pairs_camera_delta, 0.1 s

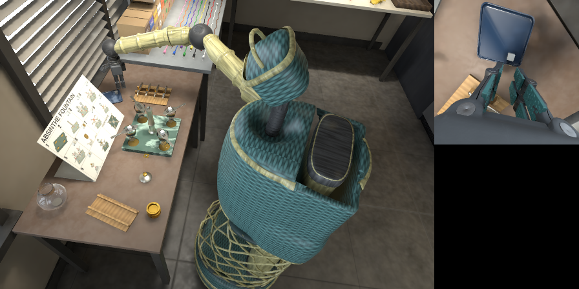R -560 -351 1548, -8 62 78, -34 -76 56, 25. Base. Camera 1869, 7 -62 -78

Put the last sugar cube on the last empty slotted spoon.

position x=-5 y=+5 z=+4 rotation rx=+0.1 ry=-0.9 rz=-1.2 | base forward=+0 left=+0 turn_left=+0.0
